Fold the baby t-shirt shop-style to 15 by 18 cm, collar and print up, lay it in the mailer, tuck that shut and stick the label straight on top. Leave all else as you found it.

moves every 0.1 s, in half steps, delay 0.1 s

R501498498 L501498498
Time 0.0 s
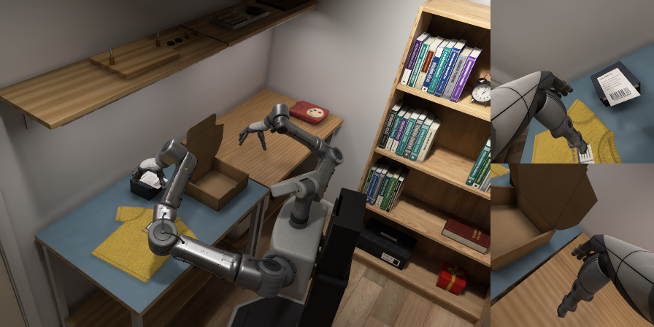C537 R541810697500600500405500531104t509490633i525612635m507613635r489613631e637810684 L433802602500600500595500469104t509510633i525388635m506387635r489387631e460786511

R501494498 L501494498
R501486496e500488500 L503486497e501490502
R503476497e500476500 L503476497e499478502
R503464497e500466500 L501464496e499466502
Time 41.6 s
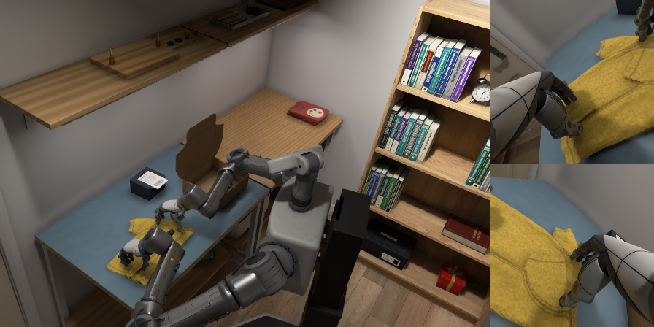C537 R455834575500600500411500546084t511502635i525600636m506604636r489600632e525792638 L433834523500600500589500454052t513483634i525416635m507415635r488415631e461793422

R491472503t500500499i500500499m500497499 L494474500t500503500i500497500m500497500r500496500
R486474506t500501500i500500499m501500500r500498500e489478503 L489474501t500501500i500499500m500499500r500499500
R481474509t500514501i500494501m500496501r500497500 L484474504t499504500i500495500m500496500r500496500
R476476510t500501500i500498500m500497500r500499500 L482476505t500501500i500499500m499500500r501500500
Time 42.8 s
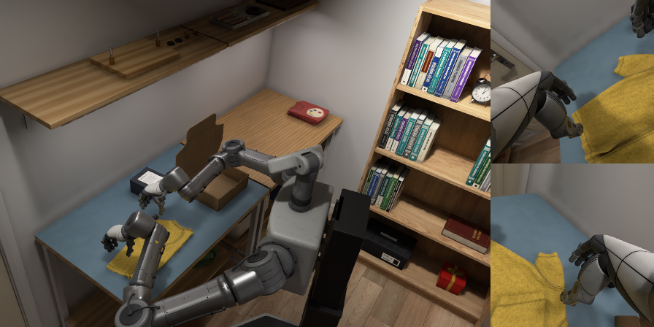C537 R435821583500600500411500546063t512511634i525590635m506590635r489590632e518781638 L417821527500600500589500454050t513482634i525415636m506416635r489416632e455783427

R464490516t501504500i500495500m500495500r500495500 L471488506t501496500i500505500m500505500r500505500
Rt501504500i500496500m500496500r500496500 Lt500497500m500501500
R500496500m500497500 L502496501t501489498i500507499m500503499
Rt500506500i500496500m500498500 Lt500499500i500501500m500502500
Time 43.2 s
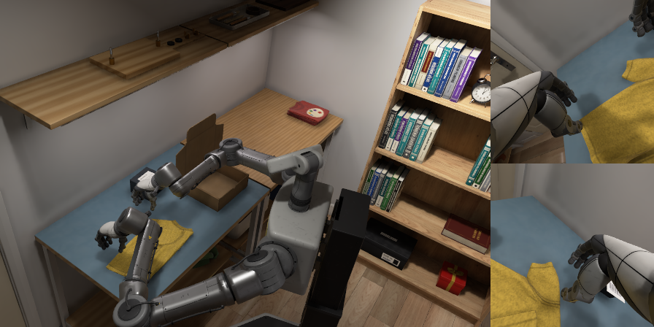C537 R429819586500600500411500546050t513517634i525584636m506583635r489584632e515779636 L412819528500600500589500454037t514475634i525422635m506421635r489422632e454781429

Rt500499500i500499500r500499500 Lt500497500i500502500
R495508494t500501500i500499500m500499500r500498500 L502512499t499504501i500499501
R487518488t500504500i500497500m500498500r500497500 L503526497t500501500r500501500
R482524484500498500500t500500501i500499500m500499500r500499500 L503532497m500501500
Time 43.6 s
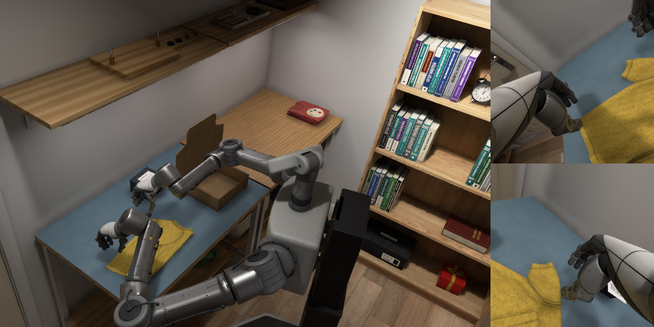C537 R428820585500600500411500546047t513519634i525582636m506582635r489583632e515779636 L412821528500600500589500454035t514474634i525424636m506423635r489422631e454782429

R482524482t500502500i500498500m500497500r500497500 L503532497i500501499r500501500
R486522485t500503500i500498500m500498500 L503530497
R487522488t500501500i500499500m500499500r500499500 L503530497m500501500r500501500
R490522491t500501500r500498500 L503528497t500498500i500502500
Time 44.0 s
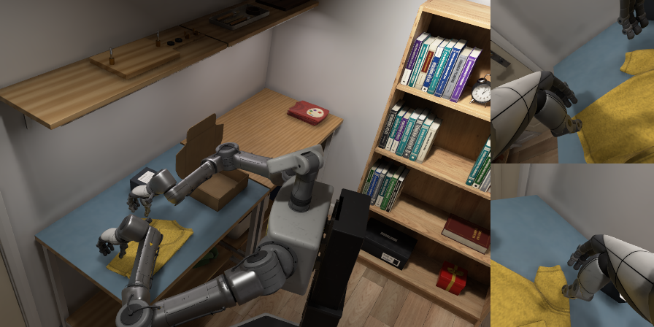C537 R424826582500600500411500545041t514522634i525579636m506579635r489580632e512782632 L412828527500600500589500454035t514475634i525424635m506424635r489423631e456786429

R492524491t500506499i500496499m500497499r500497500 L504526499t500501500i500499500
R495524494t500501500i500499500m500499500r500499500 L504524499t500499500i500499500r500501500
R497524497t500501500r500498500 L502522499t500494499i500502500m500502500
R499524498t500508499i500496500m500498500e498508493 L502520499t501489498i500506499m500503499
